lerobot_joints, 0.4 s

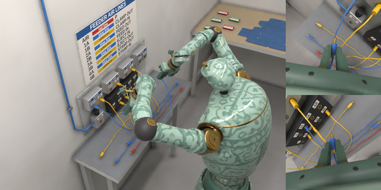R joints 137 38 -101 122 -124 93 -88, 513 -121 246, 56 5 -83, -45 -81 -36, 13. L joints 147 42 -113 116 -121 104 -117, 525 226 259, 45 22 -86, 46 -89 2, 13. Torso joints 228. Base. Camera -121 1106 1311, 40 -64 -66, -86 -51 -3
{"right_j1.pos": 136.8, "right_j2.pos": 38.0, "right_j3.pos": -100.7, "right_j4.pos": 122.1, "right_j5.pos": -123.9, "right_j6.pos": 93.3, "right_j7.pos": -87.9, "right_grip.pos": 12, "left_j1.pos": 147.0, "left_j2.pos": 42.4, "left_j3.pos": -113.2, "left_j4.pos": 115.9, "left_j5.pos": -121.0, "left_j6.pos": 103.9, "left_j7.pos": -116.8, "left_grip.pos": 12, "t1.pos": 227.9, "forward.pos": 0.0, "left.pos": 0.0, "turn_left.pos": 0.0}

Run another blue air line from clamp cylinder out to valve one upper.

{"right_j1.pos": 128.0, "right_j2.pos": 29.6, "right_j3.pos": -95.1, "right_j4.pos": 112.6, "right_j5.pos": -127.9, "right_j6.pos": 77.6, "right_j7.pos": -89.2, "right_grip.pos": 0, "left_j1.pos": 143.0, "left_j2.pos": 32.7, "left_j3.pos": -108.4, "left_j4.pos": 106.2, "left_j5.pos": -120.6, "left_j6.pos": 94.6, "left_j7.pos": -125.1, "left_grip.pos": 0, "t1.pos": 227.9, "forward.pos": 0.2, "left.pos": 0.0, "turn_left.pos": 0.0}
